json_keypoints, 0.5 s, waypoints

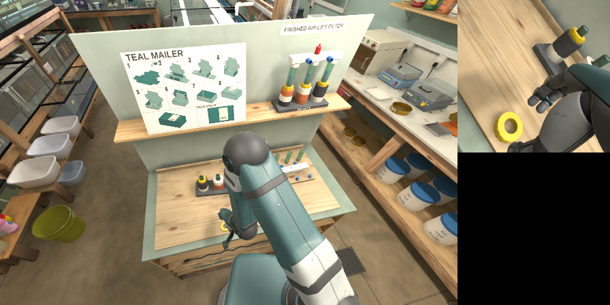R 300 271 951, 0 0 -100, 70 72 0, 54, tips 15 12 124, 21 81 125, 4 81 125. Base. Head 14 49. Camera 15 191 1808, 63 15 -76, 23 -97 0
{"arm": {"points": [300.2, 271.0, 1071.2, 274.0, 244.3, 951.4, 325.4, 297.4, 951.1], "thumb": [14.9, 12.0, 123.9], "index": [21.3, 80.8, 125.0], "middle": [4.1, 81.1, 124.7]}, "base": [0.0, 0.0, 0.000], "head": [0.236, 0.864]}

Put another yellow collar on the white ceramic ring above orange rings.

{"arm": {"points": [301.6, 279.2, 1024.5, 276.0, 252.3, 904.5, 326.7, 306.1, 904.4], "thumb": [14.7, 11.7, 123.9], "middle": [4.1, 81.3, 124.7]}}
